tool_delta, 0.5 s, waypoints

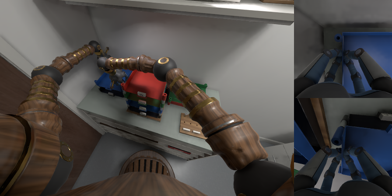R -204 643 636, 26 92 30, -55 -12 83, 1, tips 0 -10 177, 10 3 176, 0 10 178, -10 -2 177. L -385 644 869, 7 93 36, 88 -23 43, 1, tips 0 10 176, 10 -1 177, 1 -10 178, -10 0 177. Base. Head 5 54. Camera 766, 0 81 59, 100 0 0

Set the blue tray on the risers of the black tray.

R502499507502499500499t502541460i450497446m500446440r546508458 L497498506500500500499t500464469i448506441m497556436r551491445 B500500500
